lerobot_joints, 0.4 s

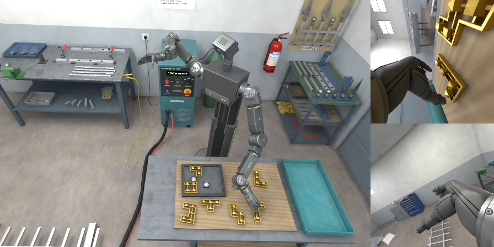R joints 36 113 -1 139 -130 68 -26, 442 -358 671, 94 24 -24, 28 -95 13, 81, tips 13 -10 103, 18 89 104, 3 90 105, -11 90 102, -24 88 86. L joints 26 36 -26 55 -17 -72 37, 484 568 68, -45 59 -68, -79 -61 0, 49, tips 12 3 105, 12 -81 105, 5 -37 62, -8 -34 55, -18 -32 50. Torso joints 916. Base. Camera 1307 575 1446, -57 -40 -71, -61 79 4
{"right_j1.pos": 36.5, "right_j2.pos": 112.8, "right_j3.pos": -1.4, "right_j4.pos": 138.9, "right_j5.pos": -129.7, "right_j6.pos": 67.8, "right_j7.pos": -26.0, "right_grip.pos": 100, "right_thumb_x.pos": 12.5, "right_thumb_y.pos": -10.4, "right_thumb_z.pos": 103.3, "right_index_x.pos": 17.8, "right_index_y.pos": 89.0, "right_index_z.pos": 104.3, "right_middle_x.pos": 3.3, "right_middle_y.pos": 89.6, "right_middle_z.pos": 105.3, "right_ring_x.pos": -10.6, "right_ring_y.pos": 89.9, "right_ring_z.pos": 102.2, "right_little_x.pos": -23.6, "right_little_y.pos": 87.9, "right_little_z.pos": 85.8, "left_j1.pos": 26.0, "left_j2.pos": 35.9, "left_j3.pos": -25.6, "left_j4.pos": 55.4, "left_j5.pos": -16.6, "left_j6.pos": -72.3, "left_j7.pos": 37.3, "left_grip.pos": 61, "left_thumb_x.pos": 12.4, "left_thumb_y.pos": 2.5, "left_thumb_z.pos": 104.7, "left_index_x.pos": 12.4, "left_index_y.pos": -81.2, "left_index_z.pos": 105.5, "left_middle_x.pos": 5.0, "left_middle_y.pos": -36.9, "left_middle_z.pos": 61.9, "left_ring_x.pos": -8.3, "left_ring_y.pos": -34.1, "left_ring_z.pos": 55.1, "left_little_x.pos": -18.2, "left_little_y.pos": -32.4, "left_little_z.pos": 49.7, "t1.pos": 916.3, "forward.pos": 0.0, "left.pos": 0.0, "turn_left.pos": 0.0}

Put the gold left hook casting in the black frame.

{"right_j1.pos": 36.4, "right_j2.pos": 112.8, "right_j3.pos": -1.4, "right_j4.pos": 138.8, "right_j5.pos": -129.8, "right_j6.pos": 67.7, "right_j7.pos": -26.0, "right_grip.pos": 100, "right_thumb_x.pos": 12.5, "right_thumb_y.pos": -10.3, "right_thumb_z.pos": 103.3, "right_index_x.pos": 17.8, "right_index_y.pos": 89.0, "right_index_z.pos": 104.3, "right_middle_x.pos": 3.3, "right_middle_y.pos": 89.6, "right_middle_z.pos": 105.3, "right_ring_x.pos": -10.6, "right_ring_y.pos": 89.9, "right_ring_z.pos": 102.2, "right_little_x.pos": -23.6, "right_little_y.pos": 87.8, "right_little_z.pos": 85.8, "left_j1.pos": 27.2, "left_j2.pos": 34.5, "left_j3.pos": -26.3, "left_j4.pos": 51.3, "left_j5.pos": -17.7, "left_j6.pos": -70.0, "left_j7.pos": 38.5, "left_grip.pos": 60, "left_thumb_x.pos": 11.9, "left_thumb_y.pos": 2.1, "left_thumb_z.pos": 104.7, "left_index_x.pos": 12.4, "left_index_y.pos": -80.2, "left_index_z.pos": 105.5, "left_middle_x.pos": 5.0, "left_middle_y.pos": -36.9, "left_middle_z.pos": 62.0, "left_ring_x.pos": -8.3, "left_ring_y.pos": -34.1, "left_ring_z.pos": 54.8, "left_little_x.pos": -18.0, "left_little_y.pos": -32.4, "left_little_z.pos": 49.7, "t1.pos": 916.3, "forward.pos": -0.2, "left.pos": 0.1, "turn_left.pos": 0.0}
